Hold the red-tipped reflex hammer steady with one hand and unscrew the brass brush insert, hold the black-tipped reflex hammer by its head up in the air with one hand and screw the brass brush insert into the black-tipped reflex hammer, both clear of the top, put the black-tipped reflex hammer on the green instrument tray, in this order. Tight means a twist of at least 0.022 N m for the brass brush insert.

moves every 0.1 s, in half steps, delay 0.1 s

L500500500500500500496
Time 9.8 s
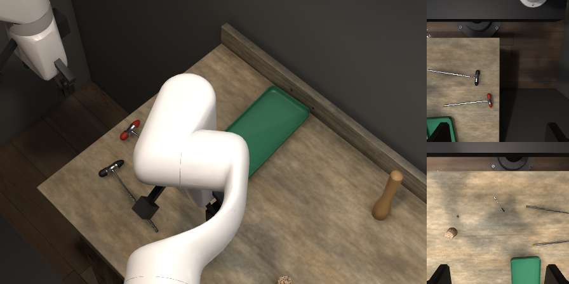C559 R487756379500600500430500571089e474710275 L424751434500600500430500571089e323714425

R500502500500502504500 L505510503
R501504503500506509493 L511526505500498500491
R503508504501512516500 L521552512500496500500
R502512505500516522489 L530572517500494500490
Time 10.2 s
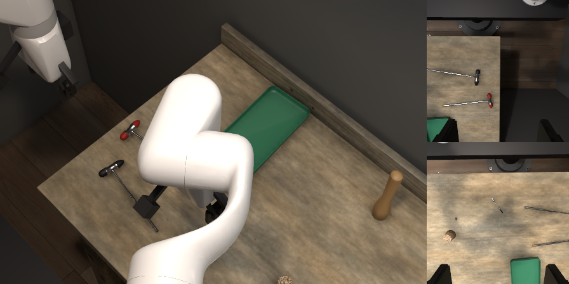C559 R487757379496600500432497573084e474710275 L426754435500600500429500571077e323714425

R501516507501520530500 L539588521500494500500
R502518510499522533496 L543596521500494500489
R503516508501524534500 L542600523501492498500
R503516508501524534495 L545602522501492498490
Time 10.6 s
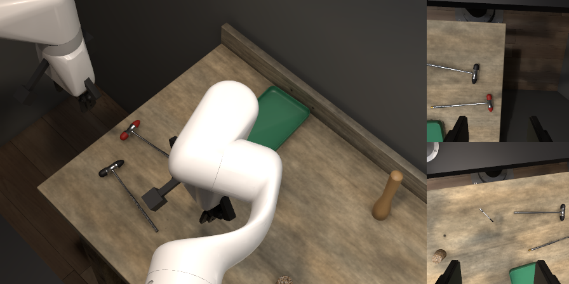C559 R488760381474597502446484583073e475709278 L434774440499600500426499567059e329712424

R503516508501524534500 L543602521501492498500
R502518510501522534495 L545600522499494497491
R502518510501522534500 L540598522499492497500
R505516509501522534495 L539590521501494498497
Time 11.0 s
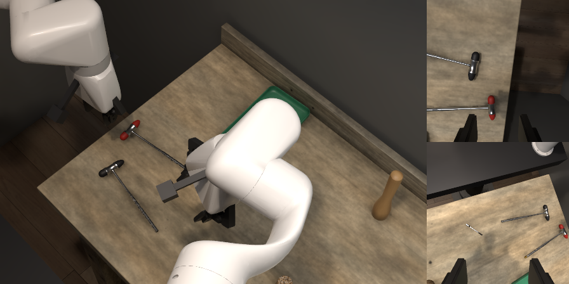C559 R488763383454588509465473590063e475709279 L443793444499600500423500563043e342709421

R503516508501522534500 L532574516501494498500
R503516508499522533500 L523552511
R502510505500518527500 L514528507
hold
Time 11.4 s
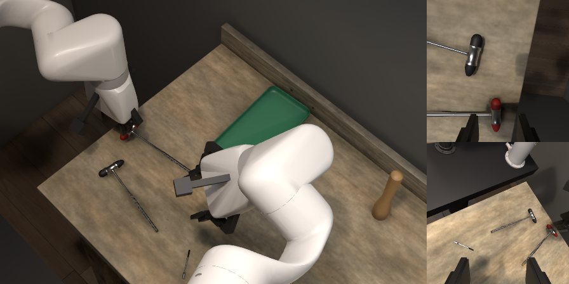C559 R488766384439578516483468593058e476709281 L447804446499600500421499561041e350708418

R499502502
hold
hold
hold
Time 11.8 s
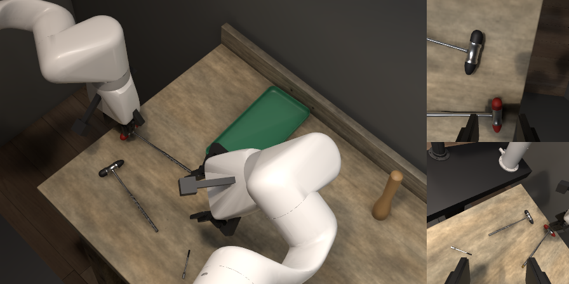C559 R489766384437576517486467593058e476709282 L448805447500600500421500561041e352708418

R500500500501502503496 L500502500500500500497
R501504503500510513500 L502514501
R504512506499518524494 L502528501500500500497
R505518509500522531500 L500540500
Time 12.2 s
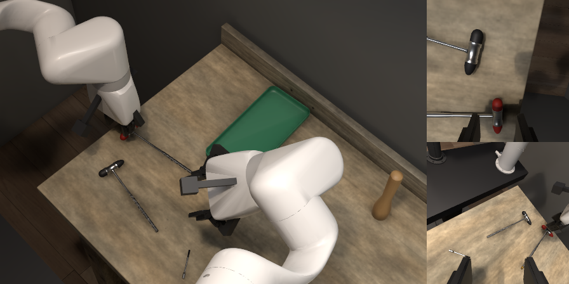C559 R489767385432571521494467594049e476709282 L448807447500600500421500561036e353708418

R502516510502522532495 L500540500
R505514509501524534500 L500536500
R505514509501524534495 L500530500
R505516509501524534500 L500524500
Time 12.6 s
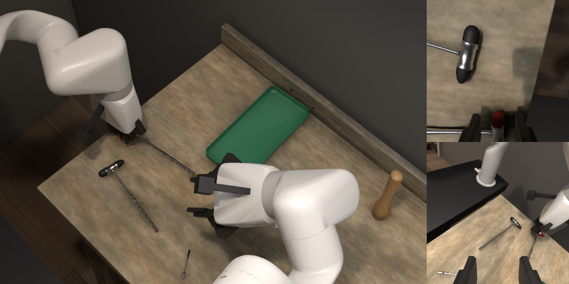C559 R489770387423556531514467593042e476709284 L448814447500600500421500561036e356708416

R505514509500522531500 L502520501
R502510505501514521500 L500514500
R501504503500506509500
hold
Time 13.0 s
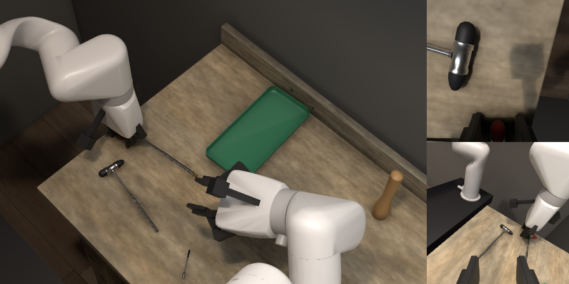C559 R490772388419542541530470591039e477708286 L448817447500600500421500561036e359708416

L500500500500500500464
hold
hold
hold
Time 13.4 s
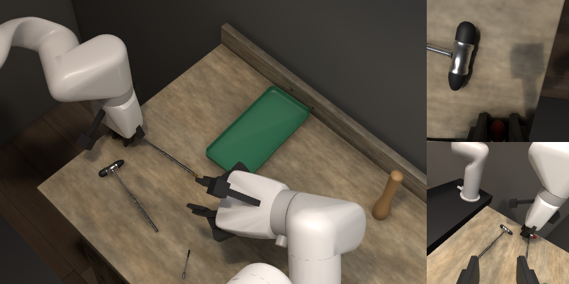C559 R490772388419542541530471591039e477708286 L448817447500600500421500561016e359708416

hold
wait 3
R498502504500504504500 L500484500
R496506509501508512495 L500466500
R491512514500512518500 L501446498
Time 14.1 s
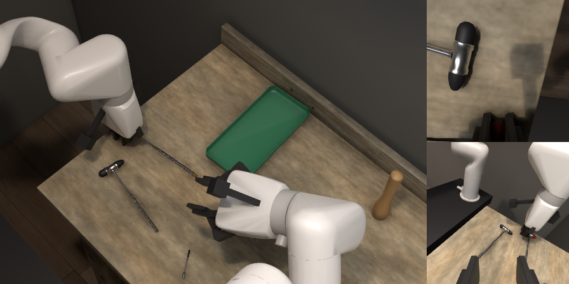C559 R490772388419542541531471590039e477708286 L448817447499600500421500561015e359708416

R490514520500516522491 L497436492500502500500
R489516523500518527500 L494422481500506500500
R488518525501520530495 L489412472500510500500e442504523
R488518525500520531500 L485408466499512502500
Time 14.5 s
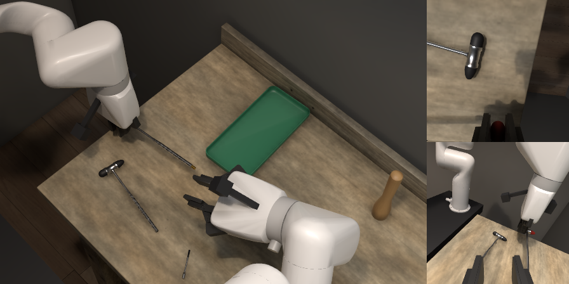C559 R488775393418528550545478586027e477708291 L447803445501600500422500563015e347708419

R490518524500522531496 L484404463499512502500
R490518524500522531500 L487412467499512502500
R489518523501522530497 L487426472499510502500
R491518522502522528500 L490446480499508502500
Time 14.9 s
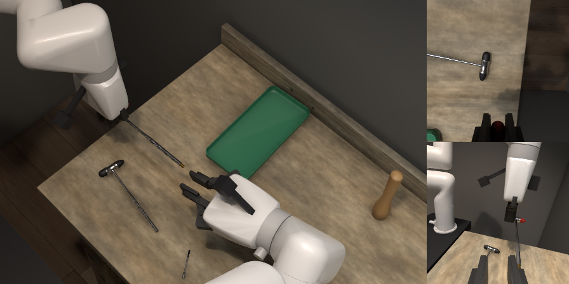C559 R486778397421513560559487580021e476708296 L445787439501600500427500568015e340709422

R493514519501520525500 L494462486
R493512514501514521500 L497480492
R497508510500510513500 L500492496500502500500
R497506505
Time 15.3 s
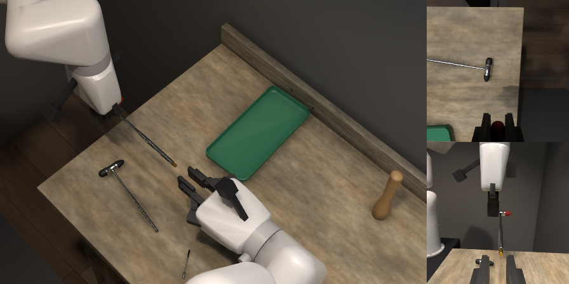C559 R485781401428500570570498572018e475708301 L443778436500600500429500571015e337710422

R499500502501502503500
hold
hold
hold
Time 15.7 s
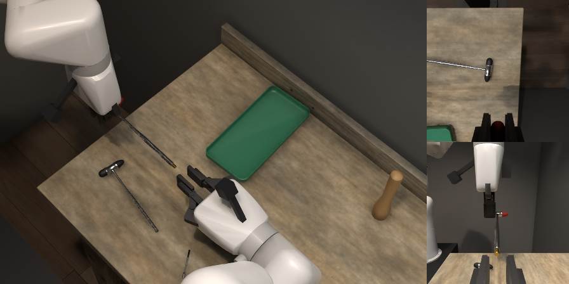C559 R484782402430498571571500570018e475709302 L443778435500600500430500572015e337710422

R500500500469498532500
R499500502438498563500
R499500502420498581500
R497500501420498581500
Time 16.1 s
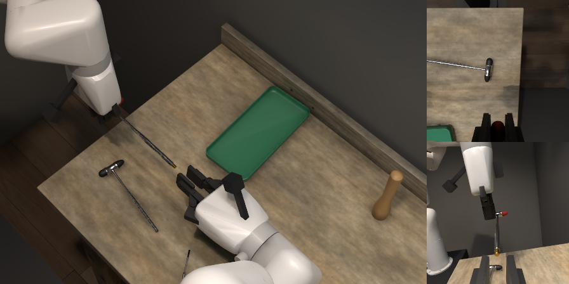C559 R484782402430498571568527568018e475709303 L443779435500600500430500572015e337710422

R499500502419498583500
R497500501419496583500
R499500502419498583500
R499498502418498582500
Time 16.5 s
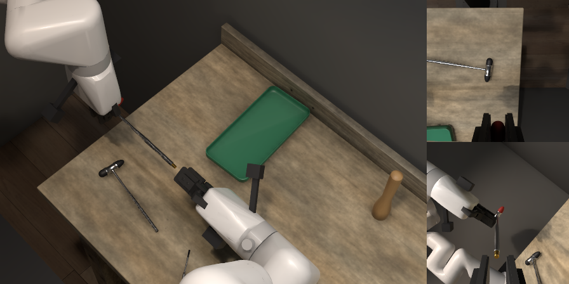C559 R484782402430497571527592530018e475709303 L443779435500600500430500572015e337710422

R497498501419498583500
R497500501420496581500
R497502501420496581500
R496500503425498577500
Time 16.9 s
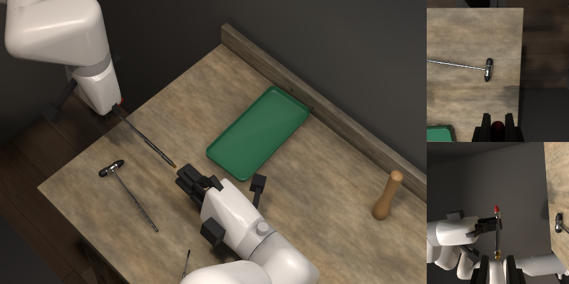C559 R483782402430497571478596482018e475709302 L443779435500600500430500571015e337710422

R492498507449500551500
R486498511478500523497
R484498514
R487500514
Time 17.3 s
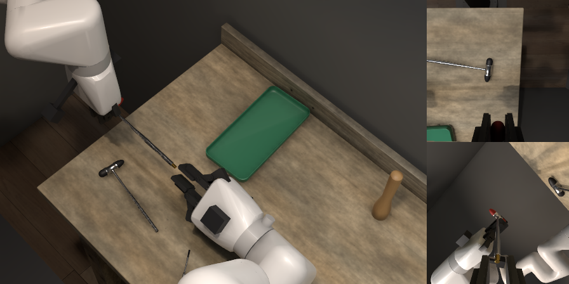C559 R482781403430498571447570451015e475709302 L443779435500600500430500572015e337710422

R489500513
R490500511
R493500505
R496500503
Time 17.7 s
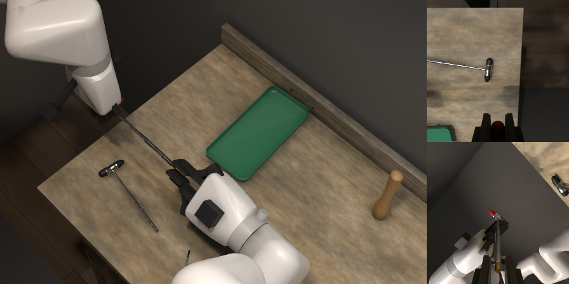C559 R479781406430497571447570451015e474709303 L443779435500600500430500572015e337710422

hold
R500500500500500500485
hold
hold
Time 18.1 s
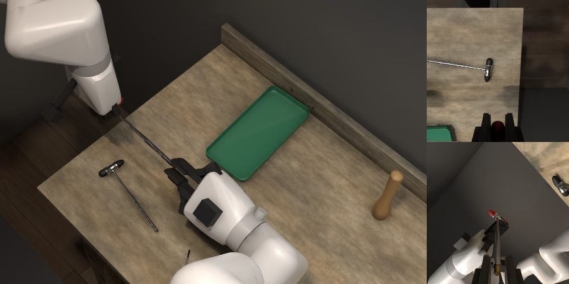C559 R479781406430498571447570451013e474709302 L443779435500600500430500571015e337710422

hold
hold
hold
R500500500531502468500
R500500500562502437500
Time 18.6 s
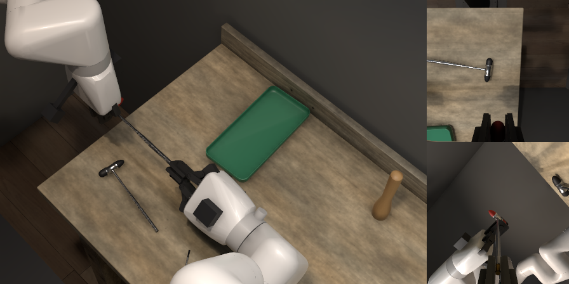C559 R479781406430498571447570451005e474709302 L443779435500600500430500572015e337710422

R500500500580502419500
R500500500578502418500
R501500498580504419500
R501500498581504417500
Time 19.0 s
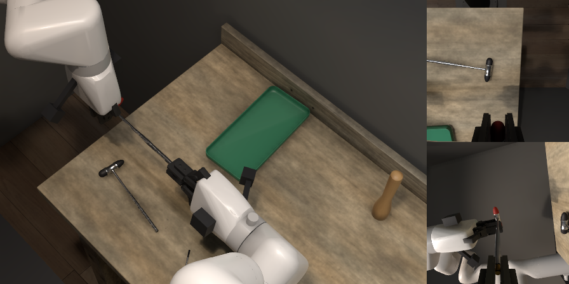C559 R479781406430498571489599492005e474709302 L443779436500600500430500571015e337710422

R503500499581502417500
R503498499581502415500
R502500501581502415500
R501500498581502417500 L499500502
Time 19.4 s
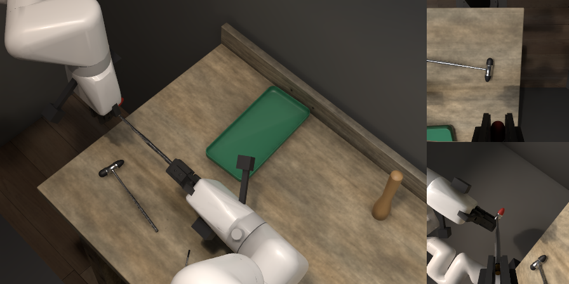C559 R479781406430498572543579544005e474709302 L443778435500600500430500571015e337710422

R501500498580502419500
R503500499581502417500
R503500499581502417500
R503500499575502423500
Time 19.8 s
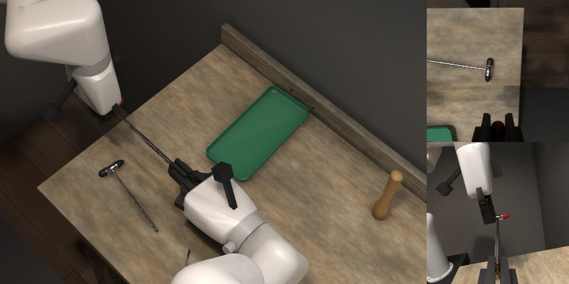C559 R479781406430498571571502570005e474709302 L443778435500600500430500572015e337710422

R502500496550502449500
R501502498522502477500
hold
R503502499
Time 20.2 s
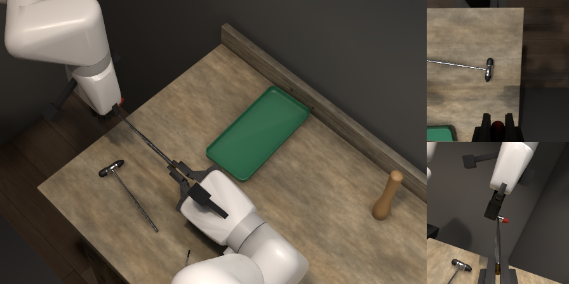C559 R479781406430498572567461564005e474708302 L443778435500600500430500572015e337710422

hold
R503500499497500501510
R503500499497500501507
hold
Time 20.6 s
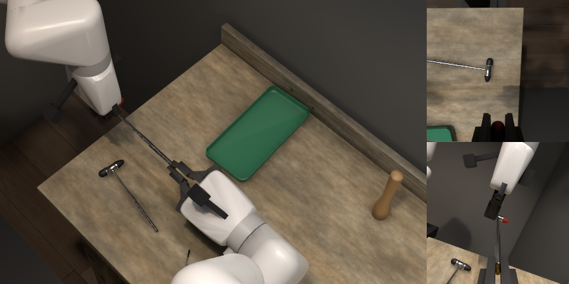C559 R480781406430498572567461564013e475709302 L443779436500600500430500571015e337710422

hold
R498500499482500518500
R498500499451498550500
R498500499427498576500
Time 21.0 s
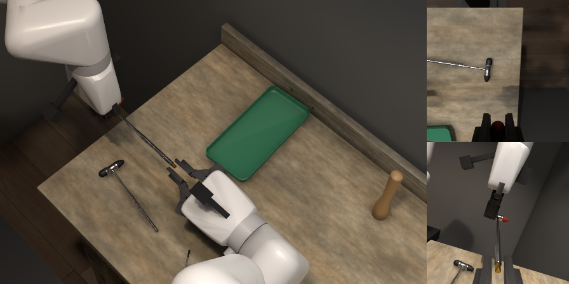C559 R479781406430498572571480568013e475708302 L443779436500600500430500571015e337710422

R499500502418498587500
R500500500415498588500
R502500501415496588500
R502498501415496588500
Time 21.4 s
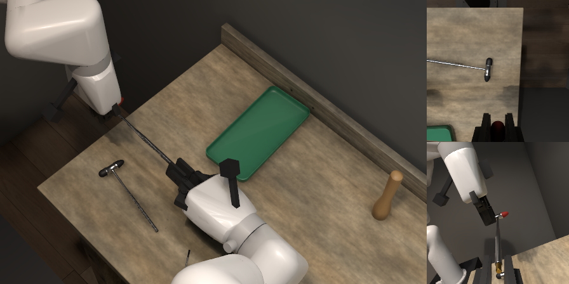C559 R479781406430498572562550561013e474708302 L443779436500600500430500571015e337710422

R499500502415496588500
R498500499414498589500
R500502500415498588500
R498500499415498588500
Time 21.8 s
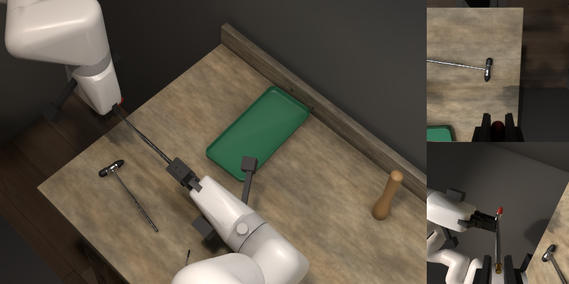C559 R479781406430497572506599510013e475709302 L443778436500600500430500571015e337710422

R500500500415498588500
R500500500415498588500
R500500500415496588500
R499498502415496588500
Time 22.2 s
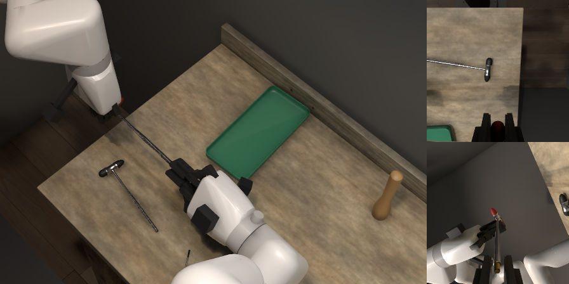C559 R479781406430498572457581461013e475708302 L443779436500600500430500571015e337710422

R500500500415496588500
R500500500412498589500
R500500500413498587500
R499498502415498588500
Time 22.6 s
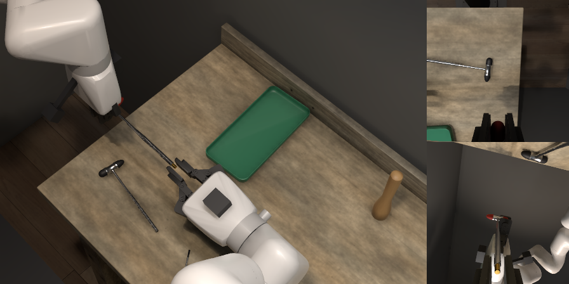C559 R479781406430498572429511431013e475709302 L443779436500600500430500572015e337710422

R499500502415498588500
R500502500414498589500
R500500500415498588500
R500500500415496588500
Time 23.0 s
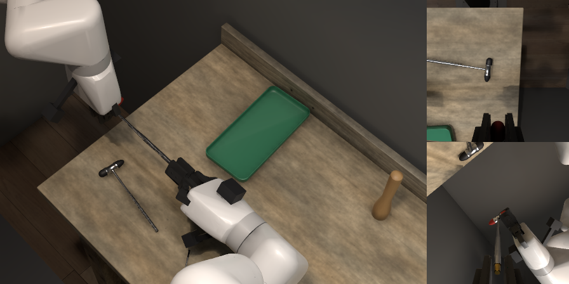C559 R479781406431498572447434447013e474708302 L443779436500600500430500572015e337710422

R500498500415496588500
R500500500415498588500
R498502499415498588500
R500500500415498588500
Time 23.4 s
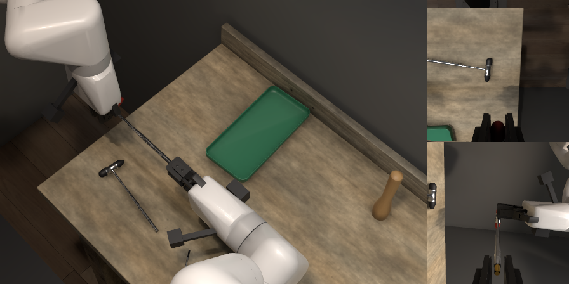C559 R479781406430498572508400505013e474708302 L443779436500600500430500572015e337710422

R502500501415498588500
R499498502434498568500
R499500502464498538500
R500500500
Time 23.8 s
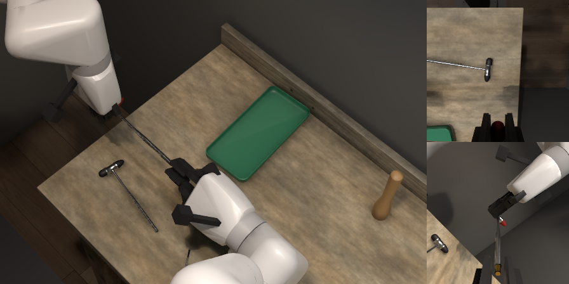C559 R479781406430498572548424545013e474708302 L443779436500600500430500571015e337710422

hold
R500500500500500500487
R500500500
hold
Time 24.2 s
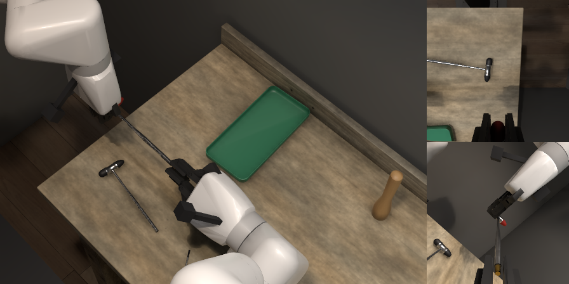C559 R479781406430498571550427546005e475709302 L443779436500600500430500571015e337710422

hold
R500500500518502482500
R500500500549502450500
R500500500575502423500
